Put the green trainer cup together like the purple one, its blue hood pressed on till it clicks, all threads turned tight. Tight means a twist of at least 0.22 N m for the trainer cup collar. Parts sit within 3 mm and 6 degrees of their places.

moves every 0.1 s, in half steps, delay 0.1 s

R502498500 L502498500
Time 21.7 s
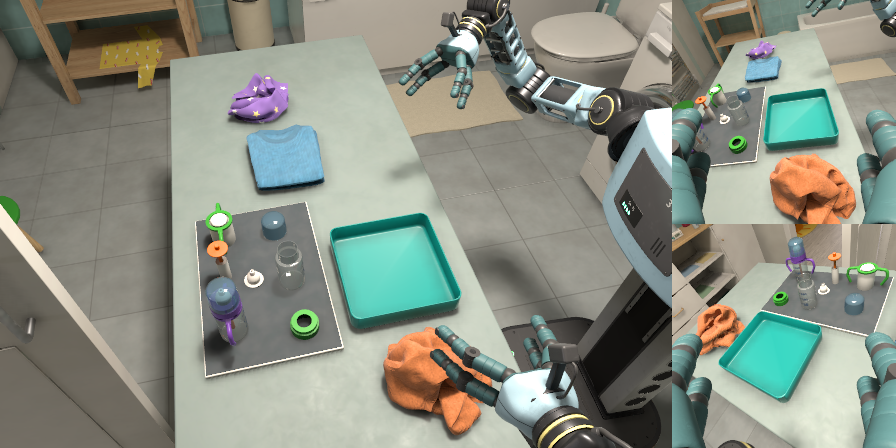C550 R545660469445546430433526570112t519434631i519566631m481566631r481434631e618697521 L545650325474535590596519520111t519566631i519434631m481434631r481566631e620675289

R502494500 L502494500
R502482500e500482500 L502482500e498482502
R502464500e500466500 L504464501e500464500
R504446499e500448500 L504446501e498448502
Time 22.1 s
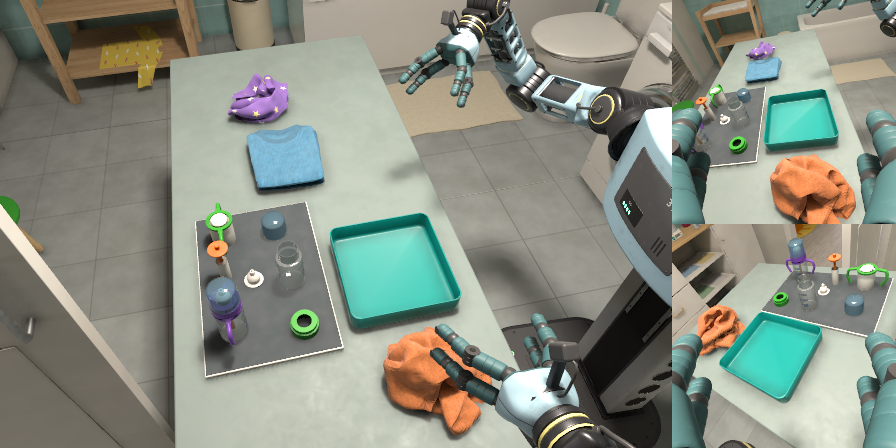C550 R545658469445546430433526570112t519434631i519566631m481566631r481434631e618696521 L544648325474535590596519520111t519566631i519434631m481434631r481566631e620674290

R504434499e497436503 L504436499e495440503
R504436499e499436504 L502436498e493440505
R502442500e500442502 L502442500e495444503
R502446500e500446500 L502446500e498446502
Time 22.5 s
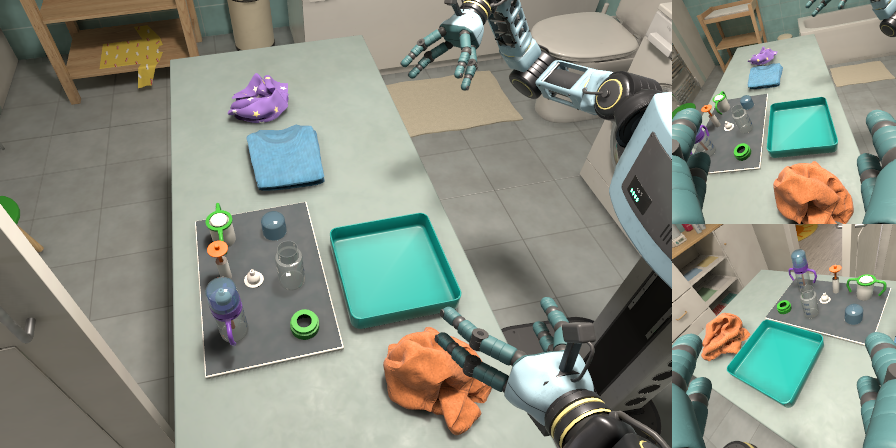C550 R545646469445546430433526569112t519434631i519566631m481566631r481434631e618683521 L545637324474535590596519520111t519566631i519434631m481434631r481566631e619662290

R502446500e500446500 L502446500e500446500
R502452500e500452498 L504452501e500450500
R502466500e503466497 L504464501e502460498
hold
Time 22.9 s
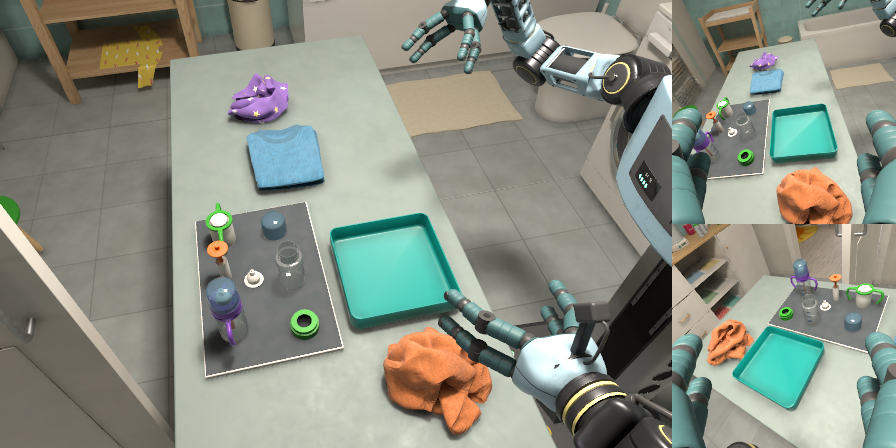C550 R545638469445546430433526570112t519434631i519566631m481566631r481434631e618675521 L545628325474535590596519520111t519566631i519434631m481434631r481566631e620654290

hold
hold
hold
hold
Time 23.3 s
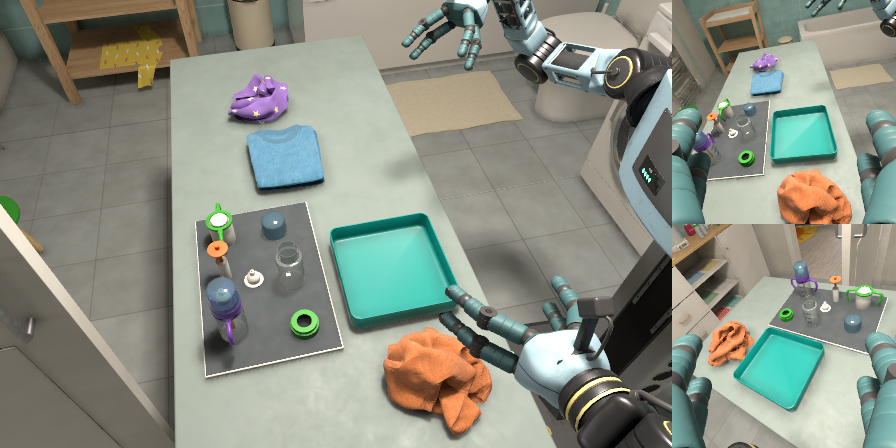C550 R545638469445546430433526570112t519434631i519566631m481566631r481434631e618675521 L545628325474535590596519520111t519566631i519434631m481434631r481566631e620653289

hold
B504499501
B512497502
B523495503
B532493505
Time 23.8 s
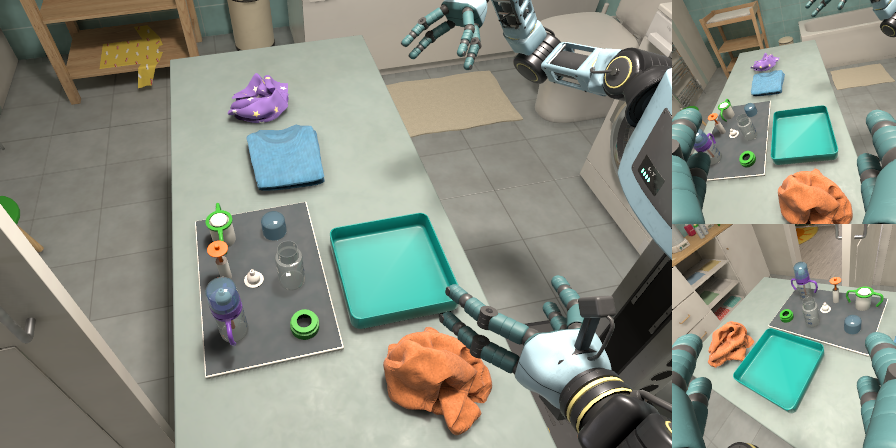C550 R543637469445546430433526569112t519434631i519566631m481566631r481434631e612674521 L543627324474534590596519521111t519566631i519434631m481434631r481566631e615653290

B540492507
B546491508
B551490508
B554489508
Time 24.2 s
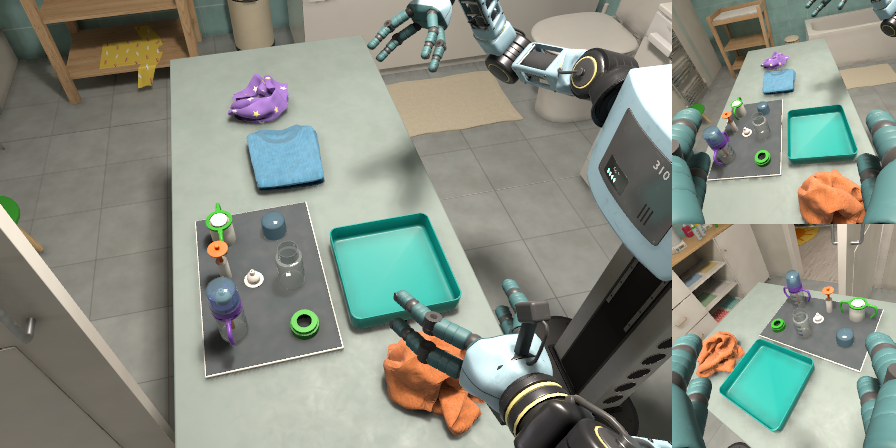C550 R523638467447546429431526568112t519434631i519566631m481566631r481434631e591674521 L525628323472535590596519523111t519566631i519434631m481434631r481566631e599653290

B556488509
L502500500 B556488509
B554489509
B549490508
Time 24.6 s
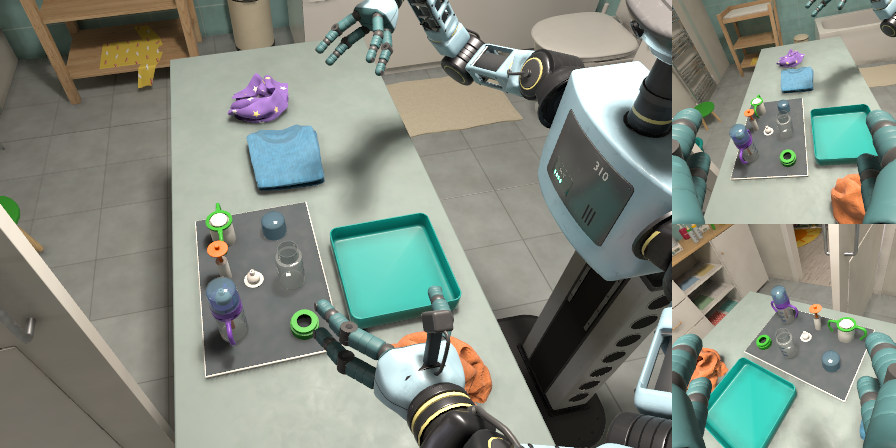C550 R497638465449546427430526566112t519434631i519566631m481566631r481434631e564674520 L503628320470535589595518525111t519566631i519434631m481434631r481566631e578653289

B544491507
B537492506
B528494504
B519496503
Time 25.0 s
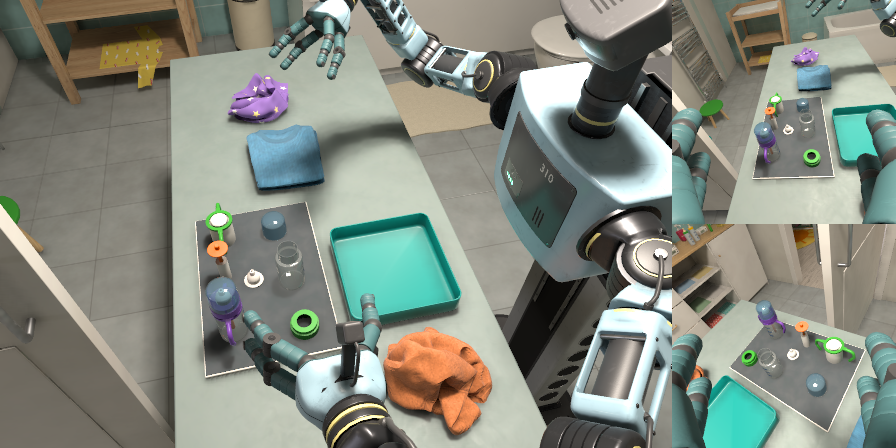C550 R479638463450546426428526565112t519434631i519566631m481566631r481434631e548675519 L488628318468535588595518527111t519566631i519434631m481434631r481566631e567653288

B509498501
hold
hold
hold
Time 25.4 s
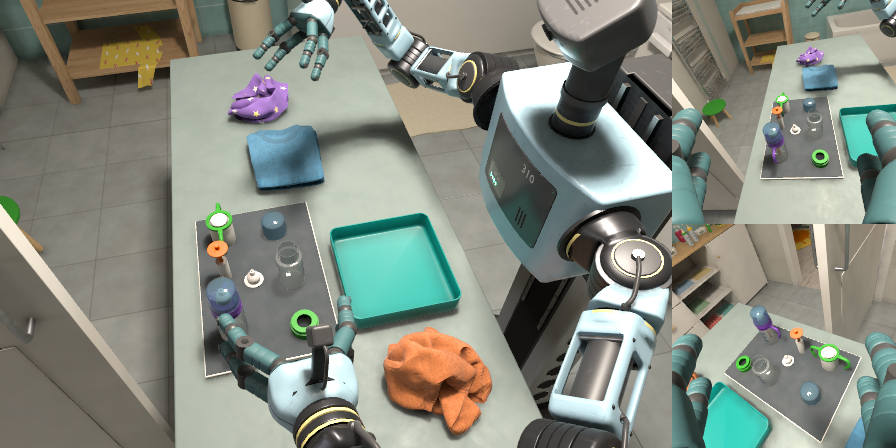C550 R474638462451546426428526564112t519434631i519566631m481566631r481434631e543675519 L484628318468535588594518527111t519566631i519434631m481434631r481566631e562653288

hold
hold
hold
hold
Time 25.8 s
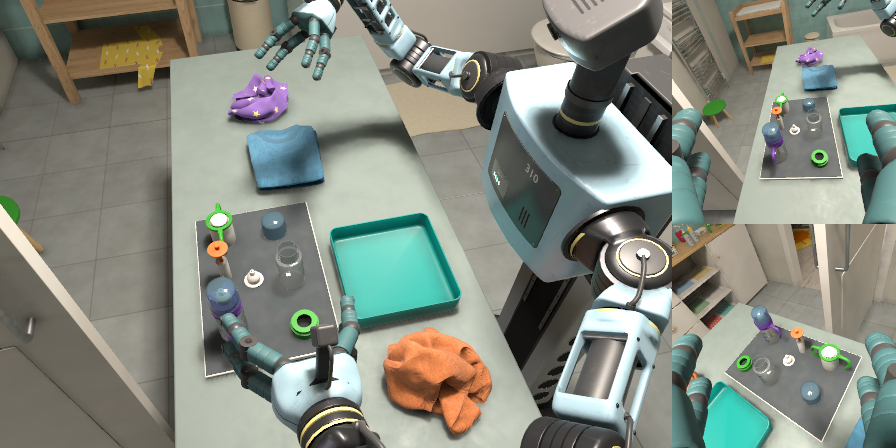C550 R474638462450546426428526564112t519434631i519566631m481566631r481434631e543674519 L484628318468535588594519527111t519566631i519434631m481434631r481566631e562653288

hold
hold
hold
R490518492502496500500t500502500i500498500m500498500r500502500 L506518510500500498500t500498500i500503500m500503500r500497500
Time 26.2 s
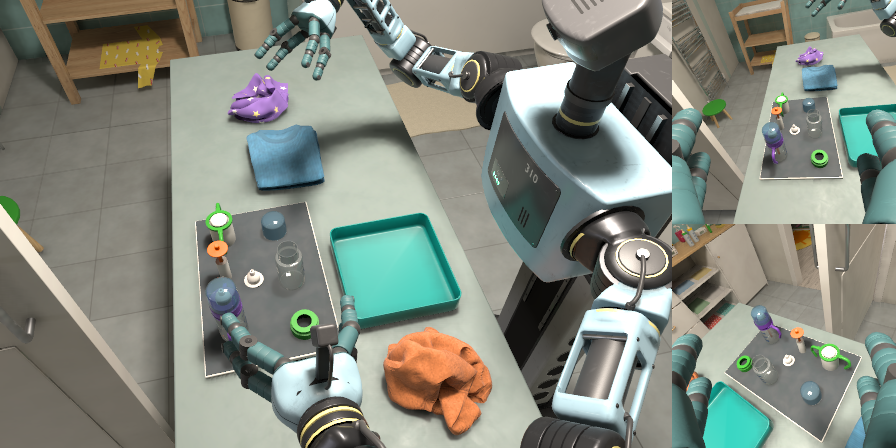C550 R474637462450546426428526564112t519434631i519566631m481566631r481434631e543674519 L484628318468535588594519527111t519566631i519434631m481434631r481566631e562653288

R477538485506492501500t500512500i500488500m500488500r500512500 L512540519501498496500t500488500i500512500m500512500r500488500
R457566472512488503500 L518572530501498494500t500488500i500512500m500512500r500488500
R443584463513484505500t500511500i500489500m500489500r500511500 L522594540501498494500t500489500i500511500m500511500r500489500
R434598457515482505500t500511499i500490499m500490499r500510499 L527610547502496492500t500497501i500505501m500505501r500495501
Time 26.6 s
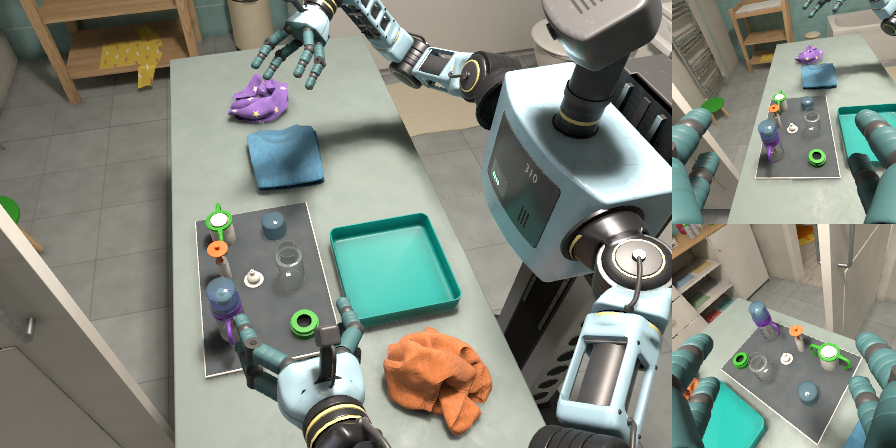C550 R469645459454549426425523562094t519445631i519555632m481555632r481445632e542675518 L486636321467535588594516529093t519555631i519445631m481445631r481555631e568660286

R430604456517482506500t500507500i500494500m500494500r500506500 L528616551502496492500t500482500i500528500m500528500r500472500
R428608456517482506500t500511501i500483501m500483501r500517501 L529620553502496490500t500497500i500503500m500503500r500497500
R428608456517482506500t500503500i500496500m500496500r500504500e456522458 L529620553502498490500t500500499i500499499m500499499r500501499
R428608454517482506500t500510499i500486499m500486499r500514499 L529620553502498490500
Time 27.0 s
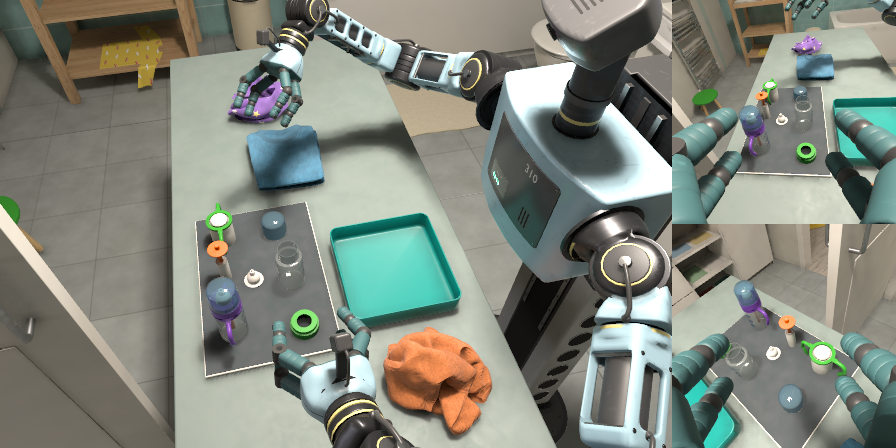C550 R457663451461554426417515554070t519457632i519543632m481543632r481457632e536677513 L490656330467536587594512531070t519545632i519458632m481458632r481542632e580668283

R428608454517482506500t500498499i500502499m500502499r500498499 L528620551502498490500i500496499m500496499r500504499
R427608451517482508500t500497500 L528620551502496490500e541520499
R428608454517482508500i500506500m500506500r500494500 L528620551502496490500
R430606454517482506500 L530616551500496490500
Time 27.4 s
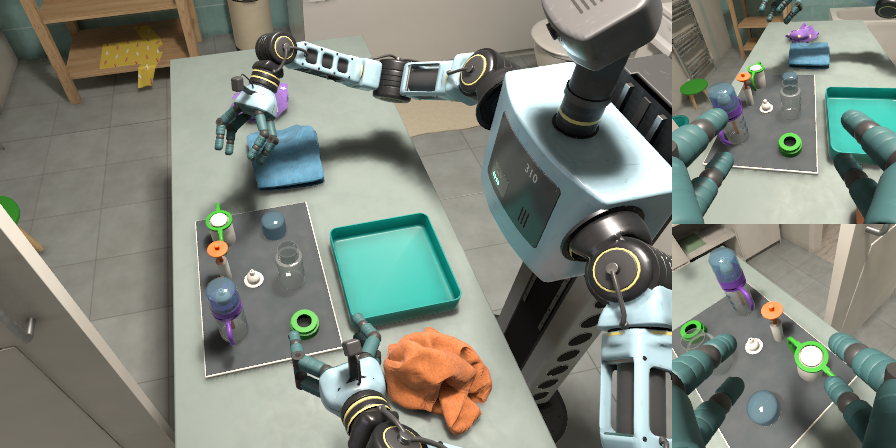C550 R446679444467559427412509547067t519458631i519541631m481541631r481459631e529680506 L494674338467536587594506533079t519548631i519452631m481452631r481548631e586671283

R434600457517482506500 L528608549500498492500
R444582463515486505500 L522590540501498494500
R459562473511490504500 L516566530501498496500
R477534485 L511538517
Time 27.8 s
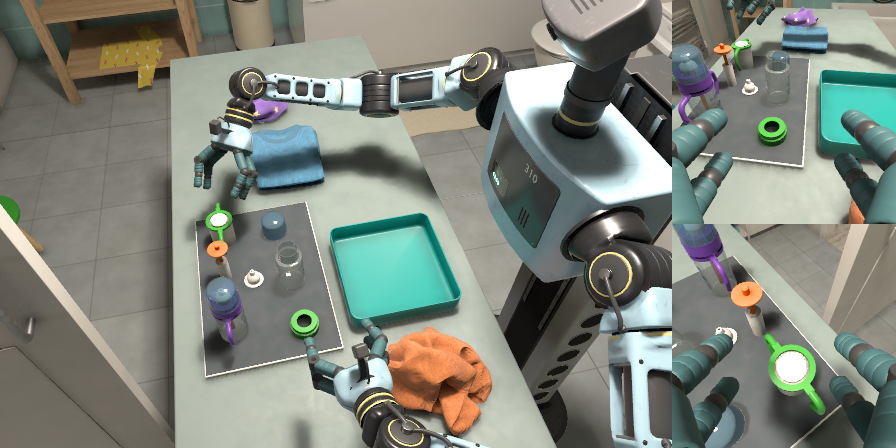C550 R434697437473565429407502537071t519456631i519544631m481544631r481456631e520681494 L498693346467537587594501535080t519548631i519452631m481452631r481548631e591675284

R491514494503498503500 L509516508
L505504503
hold
hold
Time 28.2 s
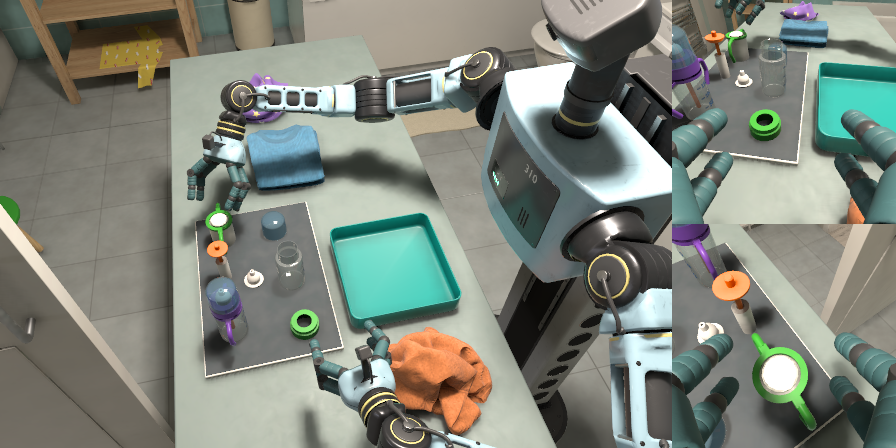C550 R431701435474567430406500535071t519456631i519544631m481544631r481456631e518681491 L499698348467537587593500536080t519548631i519452631m481452631r481548631e592676284

hold
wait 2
L504496501
R504498501
hold
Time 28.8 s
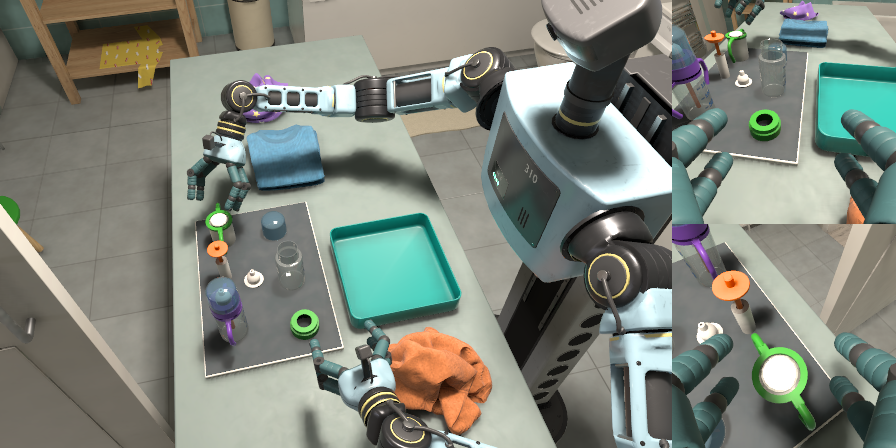C550 R431701435474567430406500535071t519456631i519544631m481544631r481456631e518681491 L499698348467537587593500536080t519548631i519452631m481452631r481548631e592676284

hold
R502498500
hold
R501504496
R501518488
R502530482
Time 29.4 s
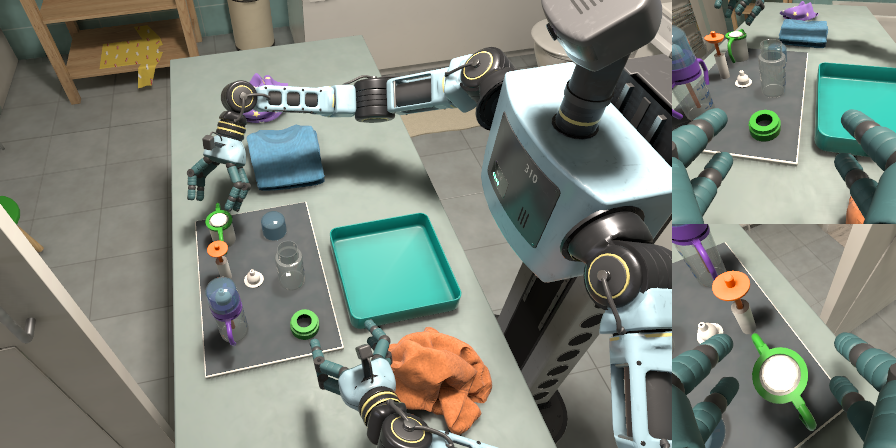C550 R431702434474567430406500535071t519456631i519544631m481544631r481456631e518681490 L499698348467537587593500536080t519548631i519452631m481452631r481548631e592676284

R500536480
R499536484
R499536485
R500528490
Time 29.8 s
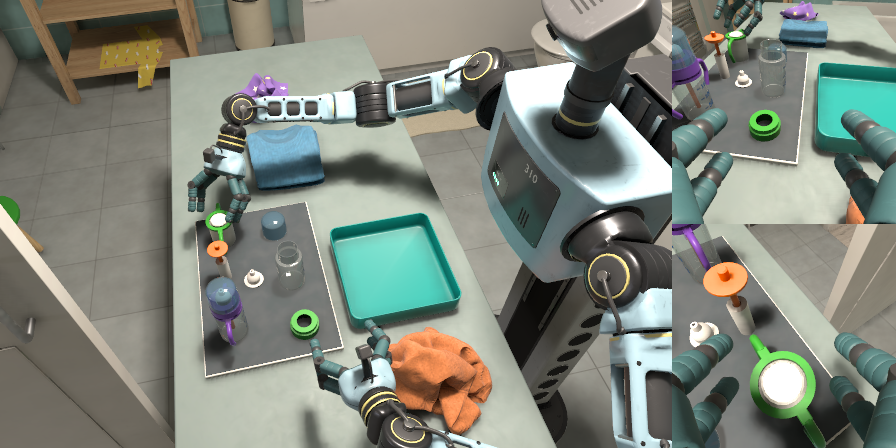C550 R430709431474567430406500535071t519456631i519544631m481544631r481456631e518683488 L499698348467537587593500536080t519548631i519452631m481452631r481548631e592676284

hold
hold
hold
hold
Rt500511500i500489500m500489500r500511500
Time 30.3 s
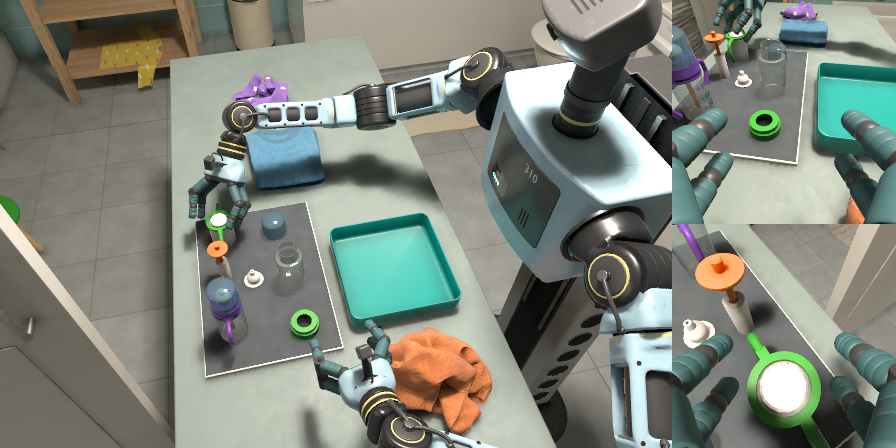C550 R430711430474567430406500535071t519456631i519544631m481544631r481456631e518684487 L499698348467537587593500536080t519548631i519452631m481452631r481548631e592676284

hold
Rt500502500i500498500m500498500r500502500
Rt500505499i500492499m500492499r500508499
Rt500510498i500484497m500483497r500517497
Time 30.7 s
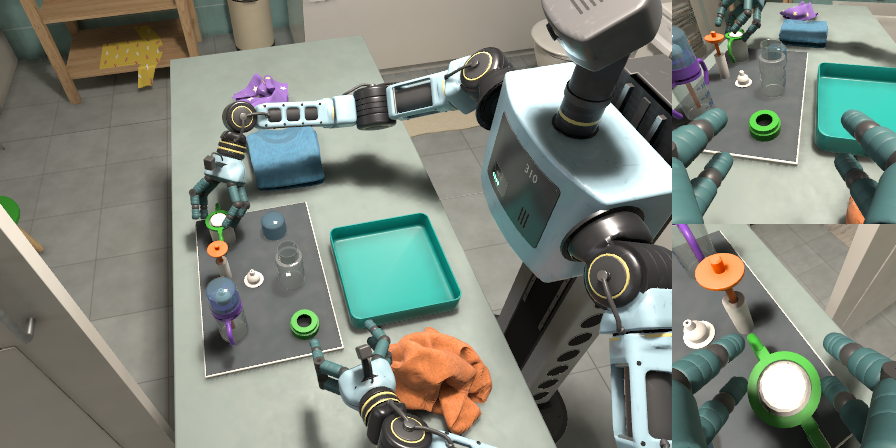C550 R430711430474567430406500535055t519464631i519536631m481536631r481464631e518684487 L499698348467537587593500536080t519548631i519452631m481452631r481548631e592676284

Rt500517497i500474494m500474494r500526494
Rt500513497i500479494m500474493r500526493
Rt500494502i500510502m500497500r500503500
Ri500517504m500497500
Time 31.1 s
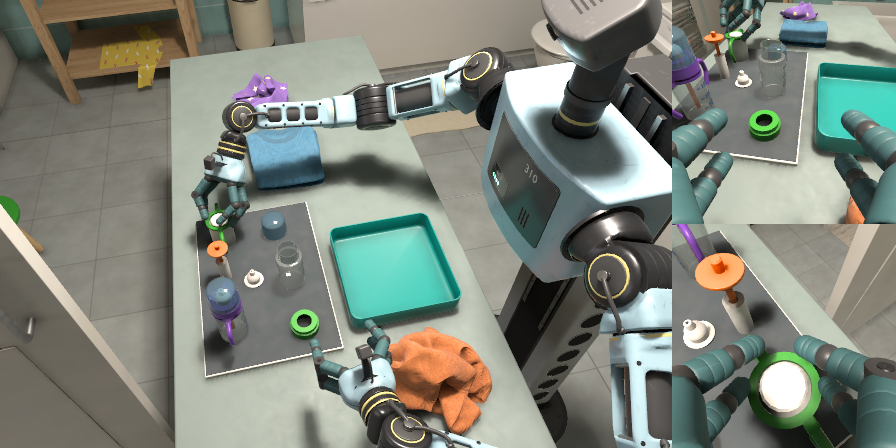C550 R430711430474567430406500535021t519478629i519516627m481534631r481466631e518684487 L499698348467537587593500536080t519548631i519452631m481452631r481548631e592676284

Rm500496500
Rm500495500r500505500
Rt500499500m500494500
R502488500m500493499r500506499
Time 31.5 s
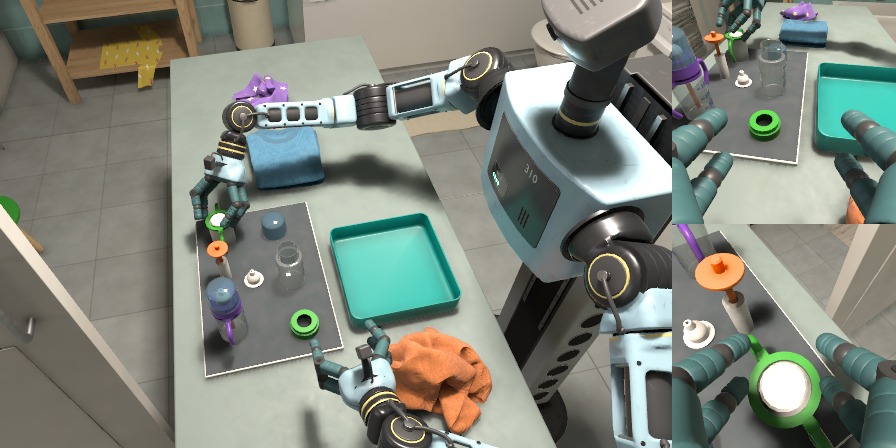C550 R430711430474567430406500535046t519469631i519531631m481535632r481465631e518684487 L499698348467537587593500536080t519548631i519452631m481452631r481548631e592676284

R502468500r500507499
R502440500m500492499
R502414500m500492499r500508499
R510396494m500491499e484472501
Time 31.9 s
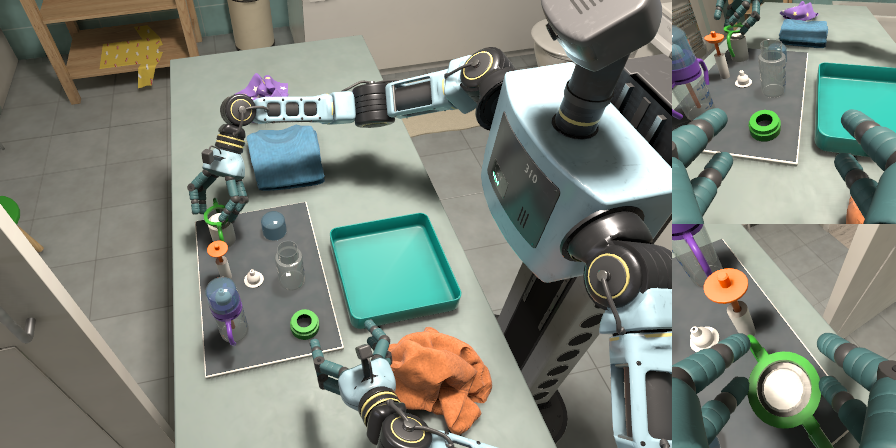C550 R430703430474567431406500535046t519469631i519531631m481535631r481465631e517681488 L499698348467537587593500536080t519548631i519452631m481452631r481548631e592676284

R522386482r500509499e484474499
R543396464m500490499
R566422443m500489499r500510499
R586450426m500489498r500511499
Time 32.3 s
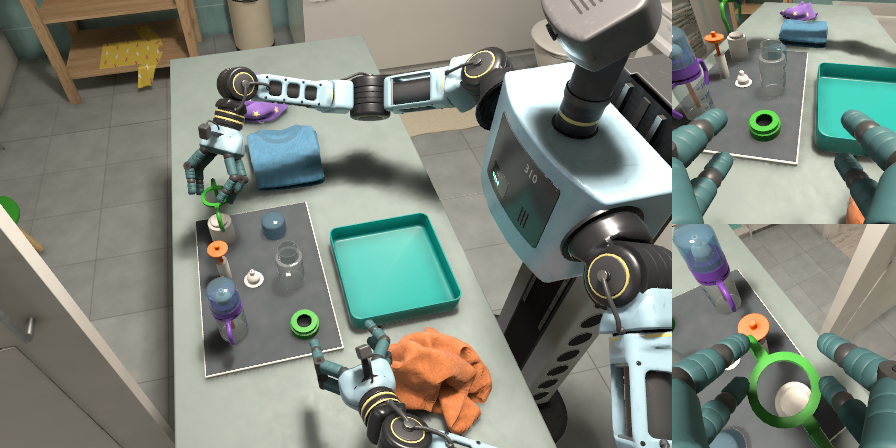C550 R434687426474567431406500535047t519469631i519531631m481534631r481465631e516678489 L499698348467537587593500536080t519548631i519452631m481452631r481548631e592676284

R598474415m500489498
R603494412m500488498r500512499
R603508410r500512498
R596528416498500498500m500488498r500513498
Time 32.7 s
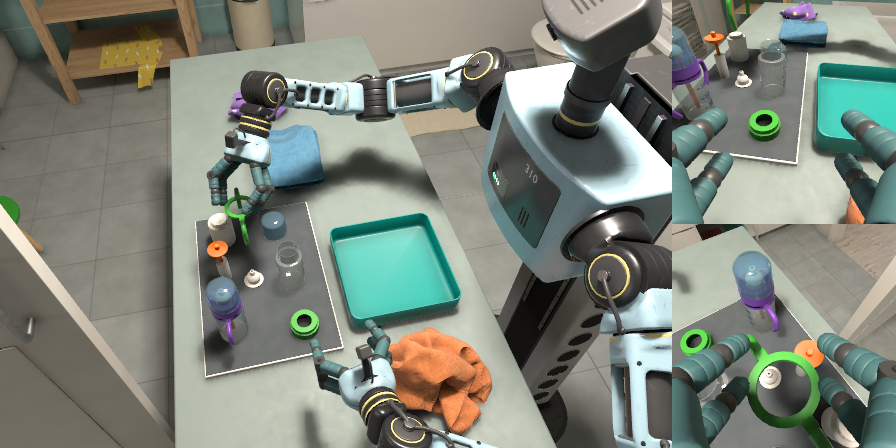C550 R452682410473567431407499535047t519469631i519531631m481534631r481465632e519682491 L499698348467537587593500535080t519548631i519452631m481452631r481548631e592676284

R586550426m500487498e523542489
R565564445r500514498
R542564466m500486498
R522548484r500515497
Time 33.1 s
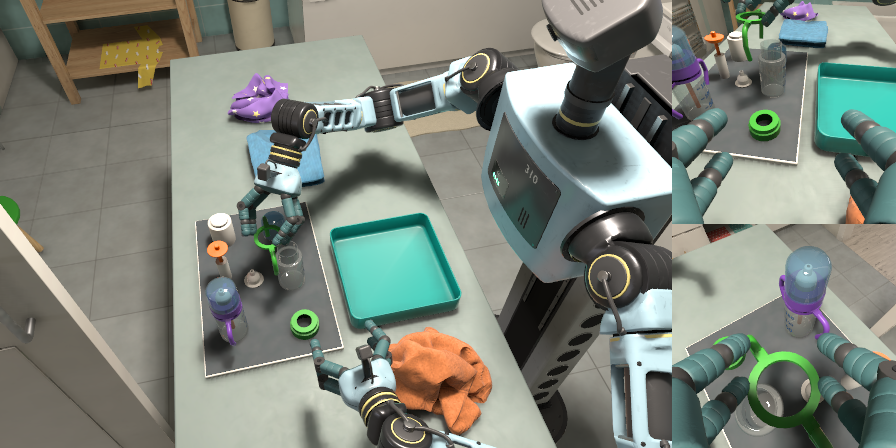C550 R464692399473567431407500536047t519469631i519531631m481534631r481466631e523689490 L499698348467537587593500536080t519548631i519452631m481452631r481548631e592676284

R509528496m500486497
Rm500485497r500516497
R502502502
Rm500484497r500516497
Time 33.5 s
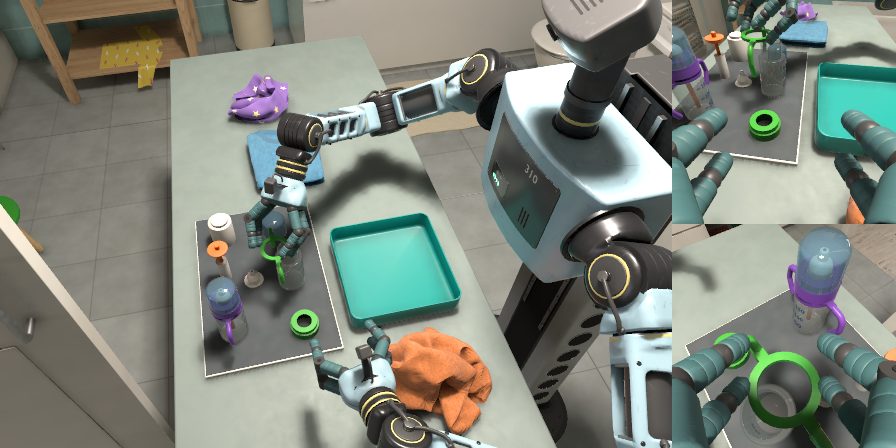C550 R465695399474567431407500535047t519469631i519531631m481534631r481466631e525690490 L499698348467537587593500536080t519548631i519452631m481452631r481548631e592676284

Rr500517497
Rm500483497
hold
Rm500482496r500518496
hold
Rm500481496r500519496
hold
Rr500519496
Rm500480496
R507502506500500498500r500520496
R516506510501504494500m500479496
R523510515502506490500m500479495
R527510516503508488500r500521495
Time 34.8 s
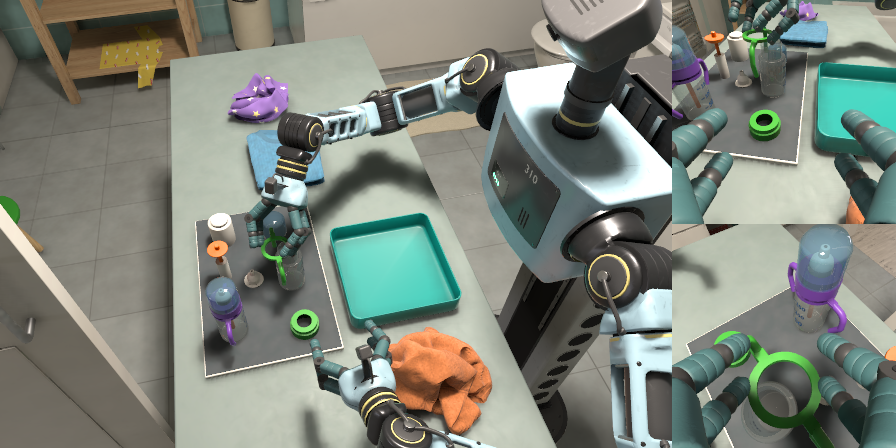C550 R466696399474568431407502537047t519469631i519531631m481534631r481466631e525690492 L499698348467537587593500536080t519548631i519452631m481452631r481548631e592676284

R524512513501506488500m500478495
R515512507500504492500r500522495
R507510504
R507508504500500500500m500477495
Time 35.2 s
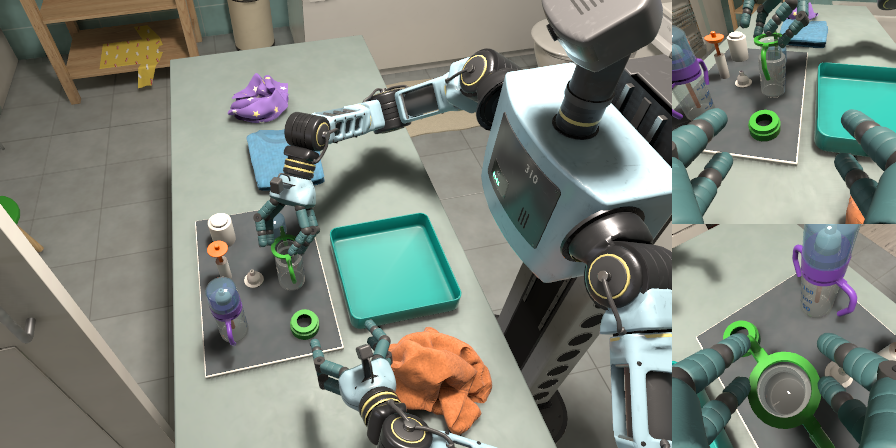C550 R470698401476570432409507540047t519469631i519531631m481534631r481467631e527691493 L499698348467537587593500536080t519548631i519452631m481452631r481548631e592676284

R507506504499500506500r500523495
R507504504498500510500
R506506501497500514500m500476494
R504508501497500514500r500524495
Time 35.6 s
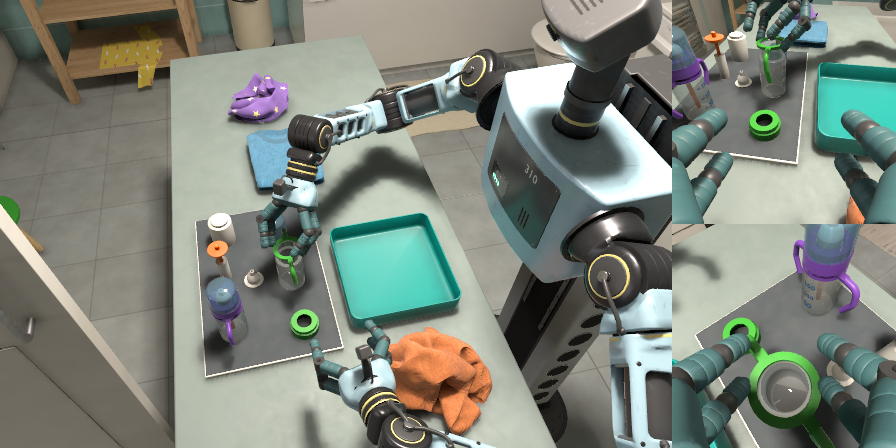C550 R470699402474569432408505540047t519469631i519531631m481534631r481467631e529691495 L499698348467537587593500536080t519548631i519452631m481452631r481548631e592676284

R504512501497500512500m500475494
R502516502r500524494
R502520502
R502520502m500474494r500525494
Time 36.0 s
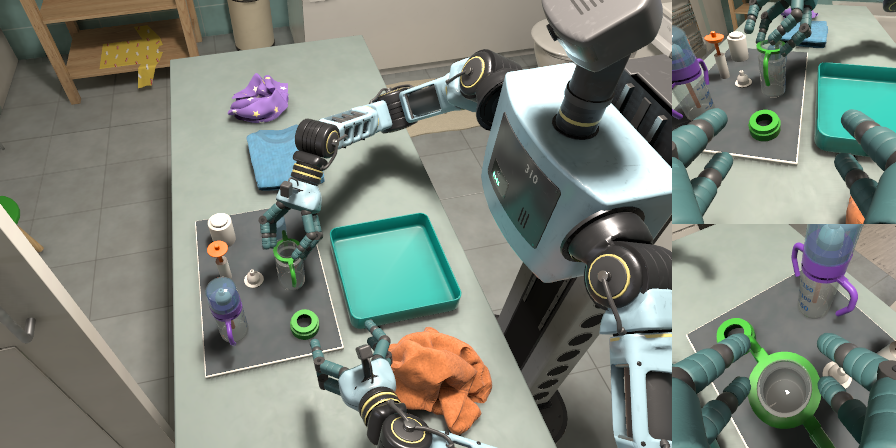C550 R471702402470566431408500540047t519469631i519531631m481534631r481467631e531693496 L499698348467537587593500536080t519548631i519452631m481452631r481548631e592676284

R502518500
Rm500474493
Rm500473493
Rr500526493
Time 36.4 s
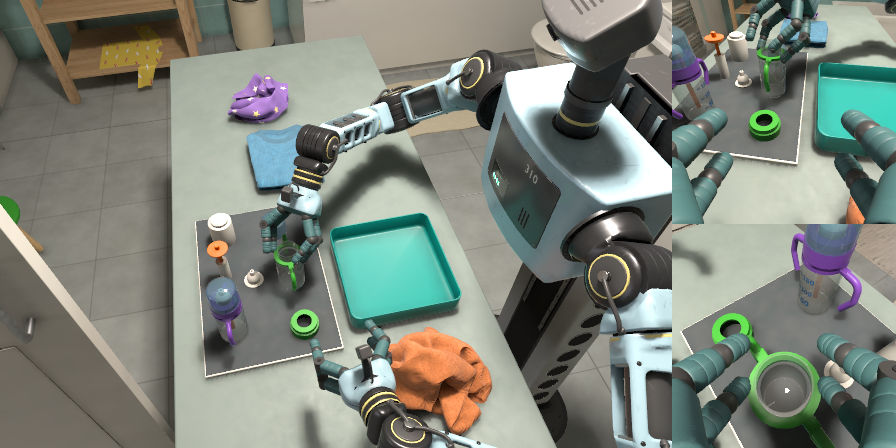C550 R471705402470566431408500540047t519469631i519531631m481534631r481467631e532693497 L499698348467537587593500536080t519548631i519452631m481452631r481548631e592676284

hold
Rm500472493
Rt500488500i500512500m500484497r500515497
Rt500487500i500513500m500486498r500512498
Rm500488498r500511498
Rm500490499r500509499
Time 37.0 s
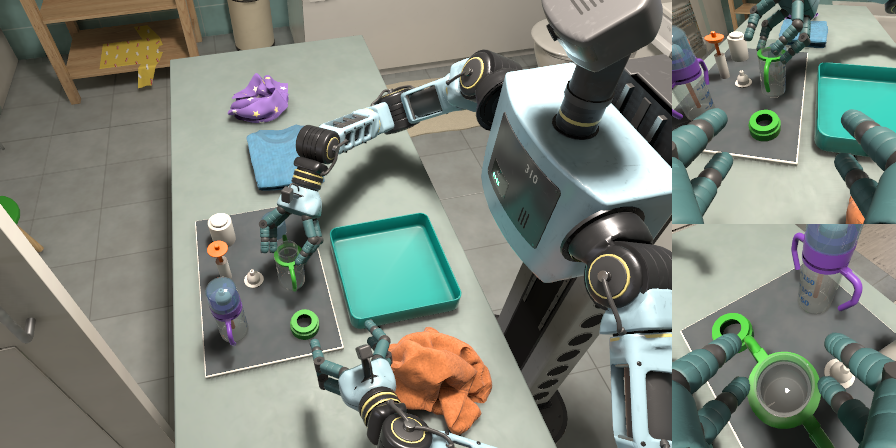C550 R471705402470566431408500540067t519458632i519541631m481534631r481466631e532693497 L499698348467537587593500536080t519548631i519452631m481452631r481548631e592676284

Rm500492499r500507499
Rm500494499r500506499
Rm500496499r500504499
Rm500498499r500502499
Rm500499499r500501499
Rm500501500r500499500
Rm500502500r500498500
Rm500504500r500496501
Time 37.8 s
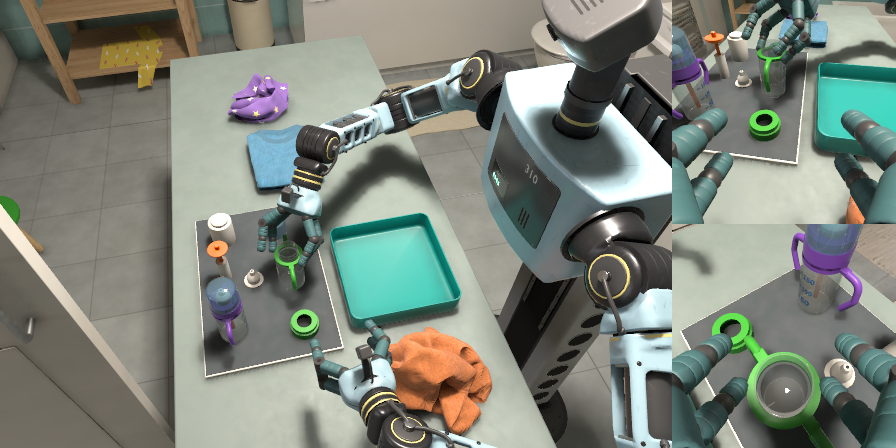C550 R471705402470566431408500540072t519456631i519544631m481536631r481464631e532693497 L499698348467537587593500536080t519548631i519452631m481452631r481548631e592676284

Rm500506500r500495500
Rm500507500r500494500
Rr500495500
hold
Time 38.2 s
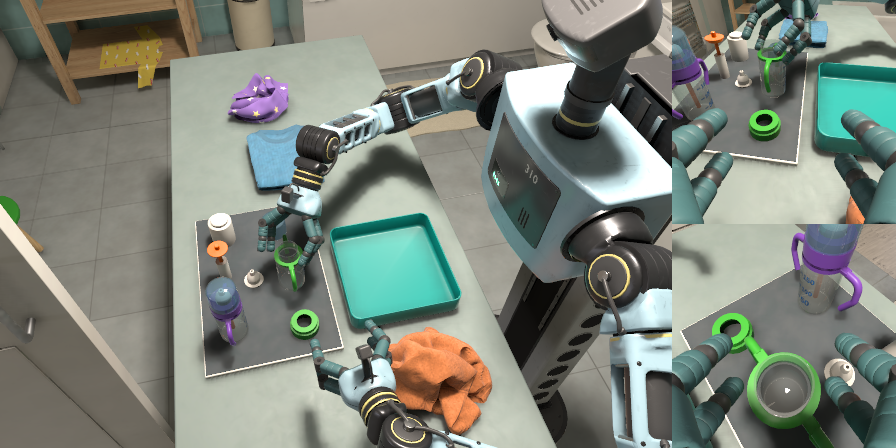C550 R471705402470566431408500540072t519456631i519544631m481542631r481459631e532693497 L499698348467537587593500536080t519548631i519452631m481452631r481548631e592676284

hold
R505480507
R504460511e492492500
R495440513500506500500e483488494
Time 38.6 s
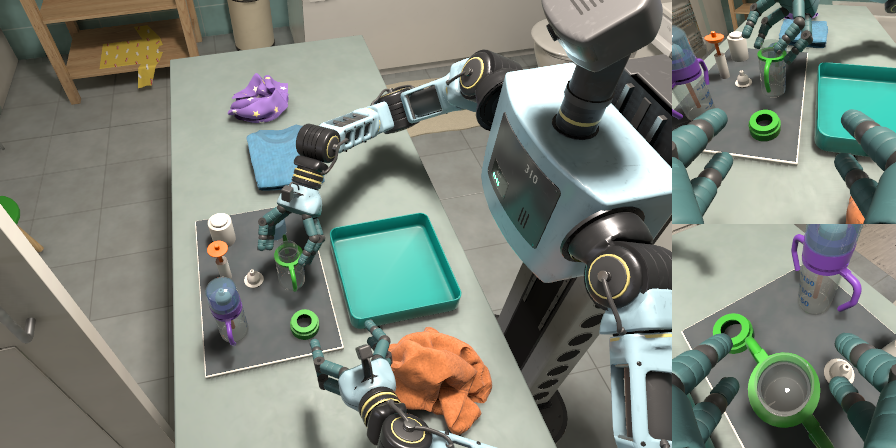C550 R471702402470566431408500540072t519456631i519544631m481543631r481456631e532692497 L499698348467537587593500536080t519548631i519452631m481452631r481548631e592676284

R481434512500514500500
R457448511500526500500
R432466510500534500500
R410484509500540498500
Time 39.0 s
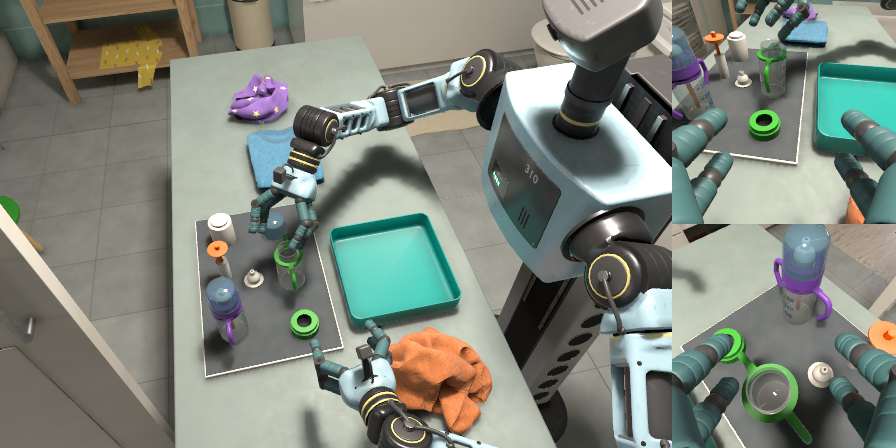C550 R464693404462566436414500551072t519456631i519544631m481543631r481456631e527690494 L499698348467537587593500536080t519548631i519452631m481452631r481548631e592676284

R397494511500544500500
R393498514502544500500
R395498512502542500500
R412498512500534500500
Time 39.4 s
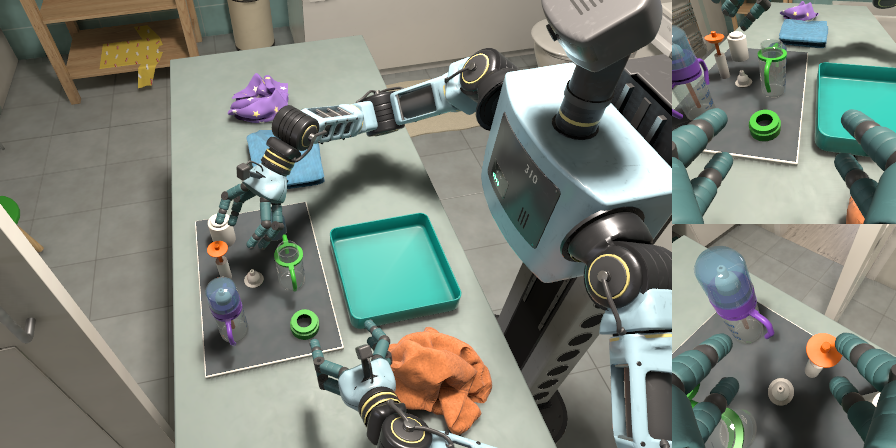C550 R446692406448567447429500570072t519456631i519544631m481543631r481456631e521688487 L499698348467537587593500536080t519548631i519452631m481452631r481548631e592676284

R435498508500526502500e480494461
R464500506500516502500
hold
hold
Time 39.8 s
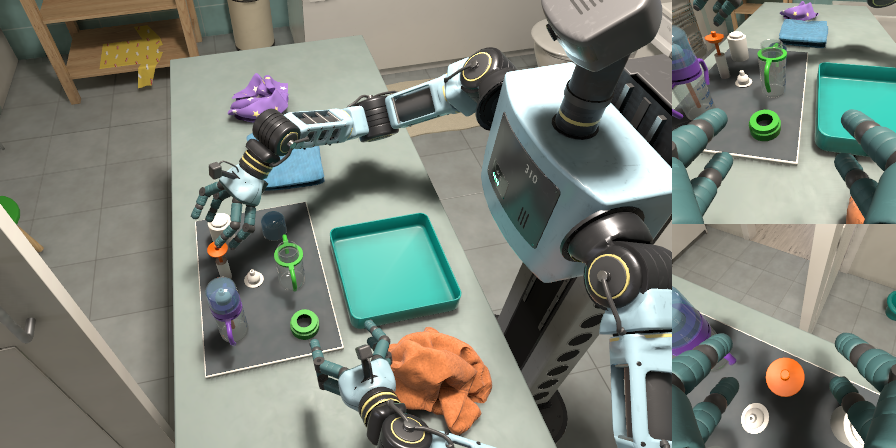C550 R437692407442567453438501578072t519456631i519544631m481543631r481456631e519687482 L499698348467537587593500536080t519548631i519452631m481452631r481548631e593676284

hold
hold
R497516497t500504500i500495500m500494500r500505500
R493530494
R490540492t500504500i500495500r500505500
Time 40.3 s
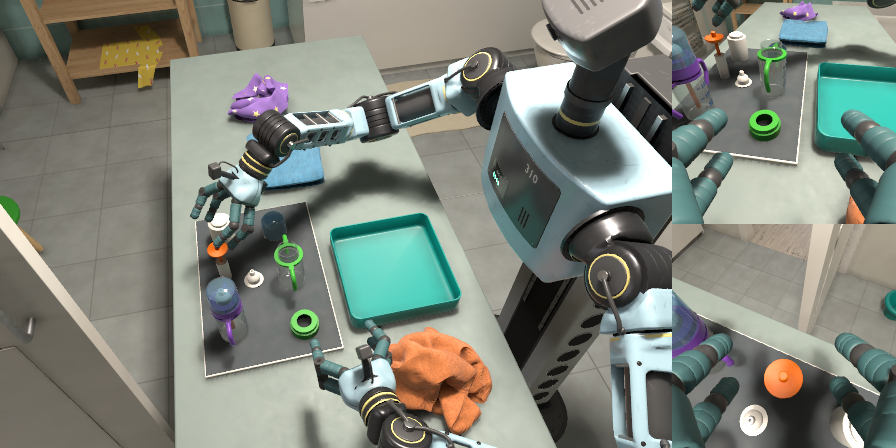C550 R437693407442567454438500578071t519457631i519543631m481543631r481457631e519687482 L499698348467537587593500536080t519548631i519452631m481452631r481548631e592676284

R490542492t500504500i500495500m500496500r500505500
R491538494t500504500
R493534494i500495500m500495500r500505500
R497522497t500508499i500487499m500486499r500513499
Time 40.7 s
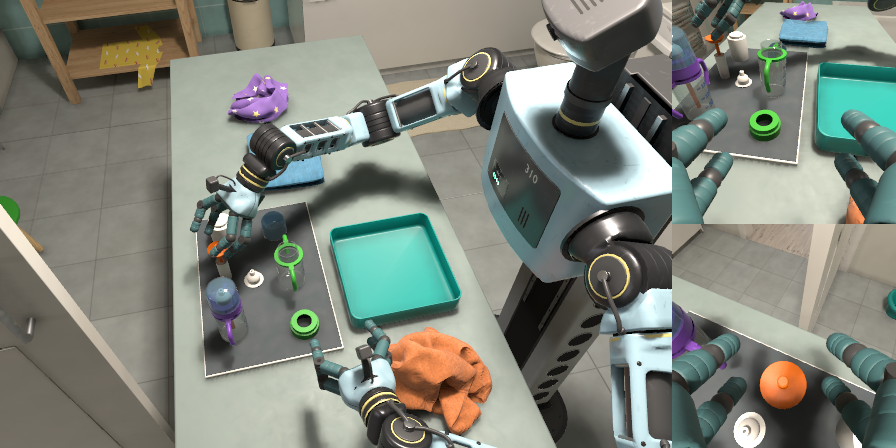C550 R434700405442567454438500578059t519462631i519537631m481537631r481463631e519689480 L499698348467537587593500536080t519548631i519452631m481452631r481548631e592676284

Rt500504500i500495500m500495500r500505500
Rt500499500i500503500m500504500r500497500
hold
hold
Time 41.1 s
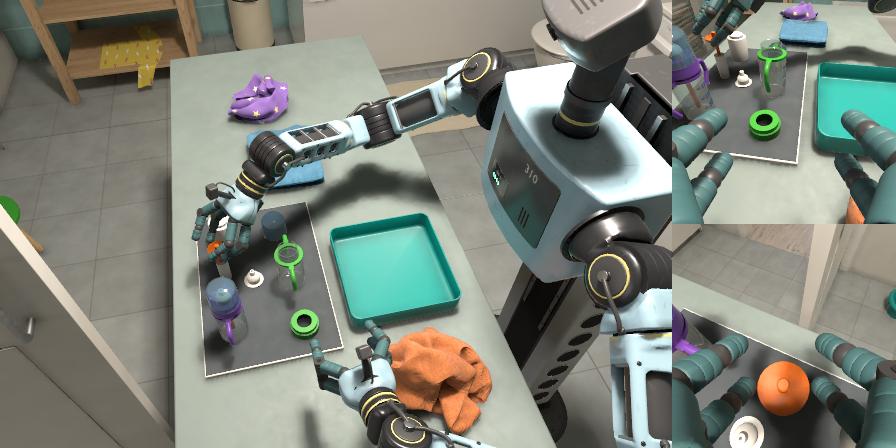C550 R434703405442567454438500578051t519466631i519533631m481532631r481468631e520690480 L499698348467537587593500536080t519548631i519452631m481452631r481548631e592676284

Rm500502500
hold
hold
hold
